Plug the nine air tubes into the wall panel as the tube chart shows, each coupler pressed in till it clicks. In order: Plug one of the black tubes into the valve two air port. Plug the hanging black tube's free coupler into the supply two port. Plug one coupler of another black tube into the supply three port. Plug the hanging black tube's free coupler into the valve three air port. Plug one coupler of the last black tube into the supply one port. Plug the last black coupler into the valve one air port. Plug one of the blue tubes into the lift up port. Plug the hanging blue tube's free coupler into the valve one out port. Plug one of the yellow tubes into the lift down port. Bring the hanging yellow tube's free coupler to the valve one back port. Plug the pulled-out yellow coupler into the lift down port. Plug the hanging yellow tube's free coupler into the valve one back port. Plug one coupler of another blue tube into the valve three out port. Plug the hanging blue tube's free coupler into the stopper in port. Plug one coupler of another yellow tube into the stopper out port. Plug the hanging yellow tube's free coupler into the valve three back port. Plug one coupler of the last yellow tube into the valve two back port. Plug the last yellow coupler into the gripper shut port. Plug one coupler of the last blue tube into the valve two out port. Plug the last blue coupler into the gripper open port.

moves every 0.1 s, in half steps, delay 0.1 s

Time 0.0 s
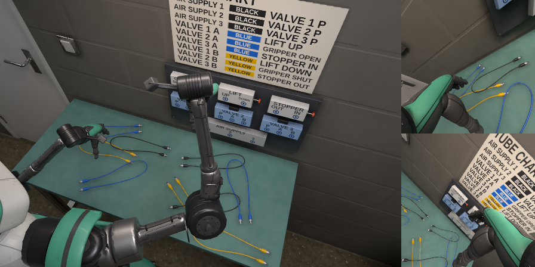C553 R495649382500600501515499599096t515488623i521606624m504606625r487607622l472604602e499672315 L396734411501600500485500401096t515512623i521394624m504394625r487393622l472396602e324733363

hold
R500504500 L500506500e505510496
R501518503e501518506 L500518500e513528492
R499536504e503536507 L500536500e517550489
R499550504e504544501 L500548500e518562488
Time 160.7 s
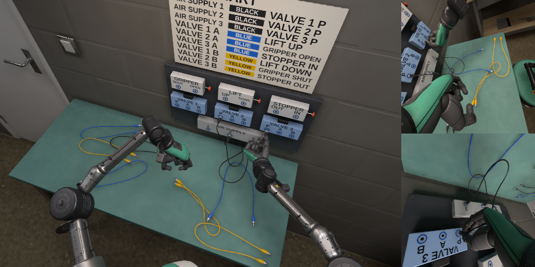C553 R557717405540486591451580534000t516541624i524557625m507549625r490542558l478541553e583688279 L473720372472595485406470485012t517472606i518433608m506456574r490460566l479461559e401697331

R503502509
R506502506t500507498i499497499m499496498
Rt501508497m499495498r499500499
Rt501510496i499496499m499495497l500501499
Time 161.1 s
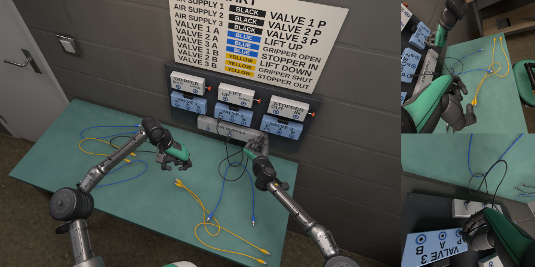C553 R557717406539486591450580534000t515541624i524557624m507549625r490543557l479541552e582688281 L473720372473595485406470485012t517472606i518433608m506456574r490460566l479461559e401697331

Rt501512496i499495499m499494497
Rt501513495i499494498m499493496
Rt501515494
Ri499494498
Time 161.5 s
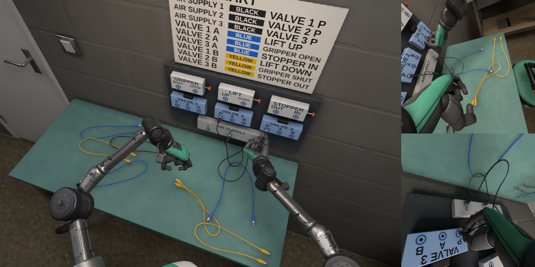C553 R557717406539486591450580534000t516541623i523556625m507548625r489543556l478542551e582688281 L473720372473595485406470485012t517472606i518433608m506456574r490460566l479461559e401697331

Rm498493496
hold
hold
hold
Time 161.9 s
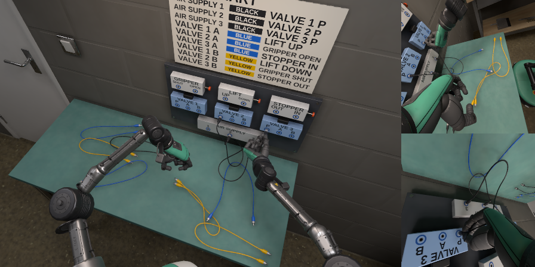C553 R557717406539486591450580534000t515542623i524557625m505547624r489543556l478542551e582688281 L473720372473595485406470485012t517472606i518433608m506456574r490460566l479461559e401697331

hold
hold
R503498499t501512495i499494498m500496497
R502500497500500500500t500503498i499499499m501503499r500500503l500500502
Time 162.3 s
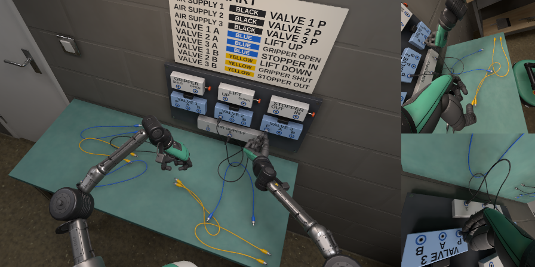C553 R557717406539486591450580534000t515542623i524557625m505547624r489543556l478542551e582688281 L473720372473595485406470485012t517472606i518433608m506456574r490460566l479461559e401697331

R501500496493498503500t500493501i500504500m501512501r501497505l501497505
R501498496485494505500t500490502i500505501m501512501r500498505l501497507e493470496
R503496502481492507500t500489502i500505501m500511501
R505496508484494506500t500494501i500502501r500500502l500500504
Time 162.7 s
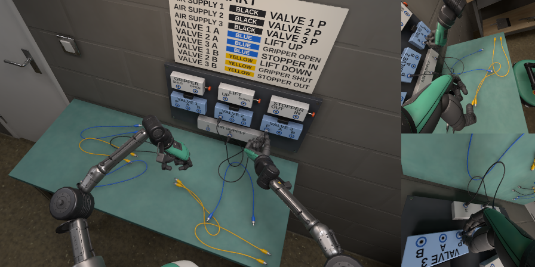C553 R558718406537493593448581527010t515535624i524561625m506559625r490540562l479539557e582686280 L473720373473595485406470485012t517472606i518433608m506456574r490460566l479461559e401697331

R505500508490496505500r500500502l500500502
Rr500500502
Rr500500502
Rr500500502
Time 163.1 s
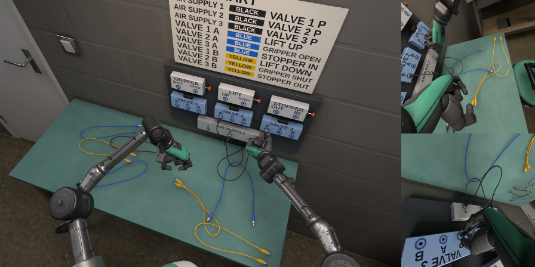C553 R558718408535500594445581521016t515531625i524562626m506563625r490540564l478539560e580683280 L473720373472595485406470485012t517472606i518433608m506456574r490460566l479461559e401697331

Rr500500502
hold
hold
Rt500502499i500498499
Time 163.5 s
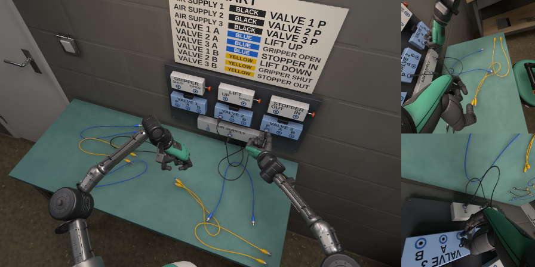C553 R558718407535500594445581521016t515531625i524562626m506563625r490540566l479539560e580683280 L473720372473595485406470485012t517472606i518433608m506456574r490460566l479461559e401697331

Rt500506499i500493499m500496500
Ri500494500
Ri500495500m500495500
Rt500503500i500501500m500495500
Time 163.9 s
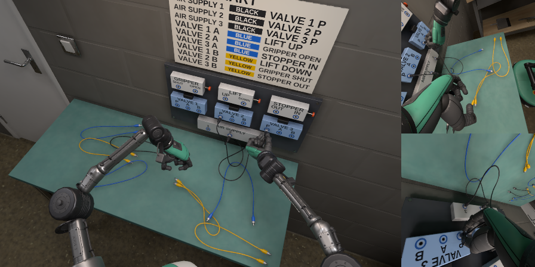C553 R558718407535500594445581521008t515536624i524557626m506559625r490540566l479539560e580683280 L473720372473595485406470485012t517472606i518433608m506456574r490460566l479461559e401697331

Rt500498500m500495500
Ri500501500m500495500
Rm500495500
Rm500495500
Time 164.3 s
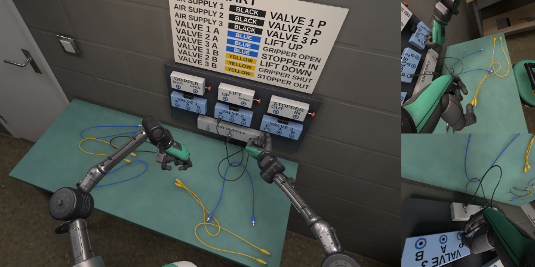C553 R558718407535500594445581521007t515534624i524558626m506554625r490540566l479539560e580683280 L473720372473595485406470485012t517472606i518433608m506456574r490460566l479461559e401697331

R501498503t500502499i499498499m500499499
R503498507t500507498i499495498m500498498r500500498l500500498
R503500509t500506499i499496499r500500497l501500497
R505500510t500507499r500500497
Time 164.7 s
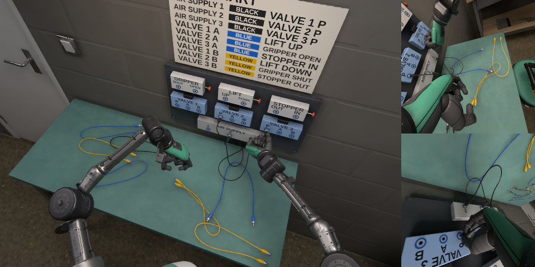C553 R558718408535500594445581521004t515535623i524557625m506551624r490540565l478539559e579683281 L473720372473595485406470485012t517472606i518433608m506456574r490460566l479461559e401697331

R506500513t501507498i499496499m500498499r500500497l501501497
R505502518t501508498r500500497
R505502515t502509497i499494498m500498499r500500497l500500498
Rt502510497m500498499r500500497l500500498
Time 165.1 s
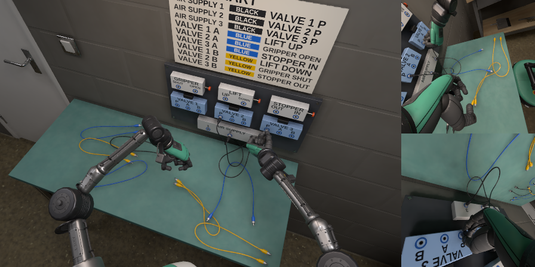C553 R559718410535500594445581521002t514537624i524558626m506549623r490540561l479540555e578684282 L473720372473595485406470485012t517472606i518433608m506456574r490460566l479461559e401697331

Rt502510497i499492497l500500498
Rt502511497r500501497l500501498
Rt502508498i498493498l500501498
Ri498493498
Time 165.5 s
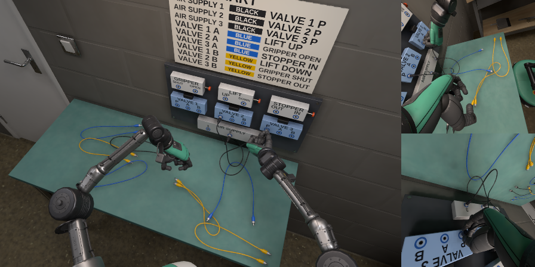C553 R559718411535500594445581521000t514538623i525558626m506548623r490541558l478540553e578685283 L473720372473595485406470485012t517472606i518433608m506456574r490460566l479461559e401697331

Ri498492498r500501499
Rt502505498i499495498m500502500r500500501l500500501
R501498498t501499500i499500499m500509502r500498503l501499504
Rt501494501i500504499m500513502r500499506l501498507
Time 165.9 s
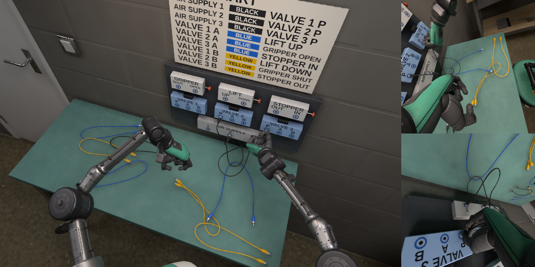C553 R559718410535500594445581521002t514537623i524559626m506549623r490541558l478541552e578685282 L473720372473595485406470485012t517472606i518433608m506456574r490460566l479461559e401697331

R501498496t501493501i500504500m500513502
R496500488t501493501i500504500r500500503e501488496
R492500483t500497500i500502500m500503500r500500502l500500502
R492498483r500500502
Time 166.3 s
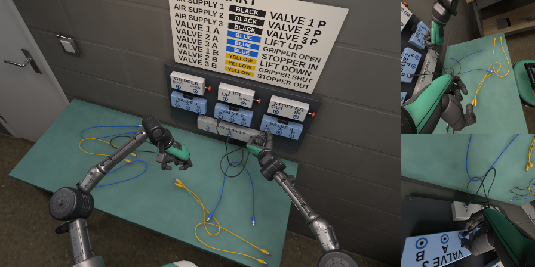C553 R559718409535500594445581521018t515530625i524563626m506564625r490540563l479539559e579684282 L473720373473595485406470485012t517472606i518433608m506456574r490460566l479461559e401697331

R496500488i500499500r500500502
R500498493
hold
hold
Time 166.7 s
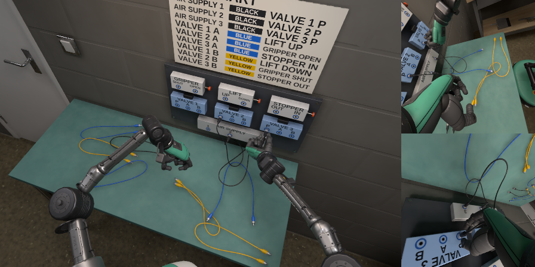C553 R558718407535500594445581521018t515530624i524563625m506564625r490540565l479539560e580682280 L473720373473595485406470485012t517472606i518433608m506456574r490460566l479461559e401697331

hold
hold
hold
R497500501
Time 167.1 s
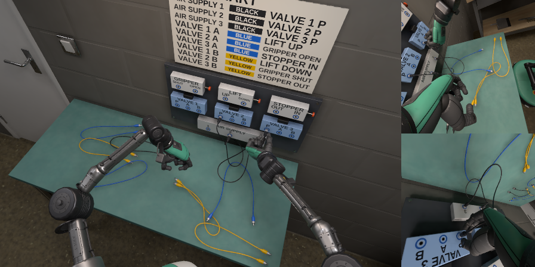C553 R558718407535500594445581521018t515530624i524563625m506564625r490540566l479539560e580682280 L473720372473595485406470485012t517472606i518433608m506456574r490460566l479461559e401697331

hold
hold
hold
hold
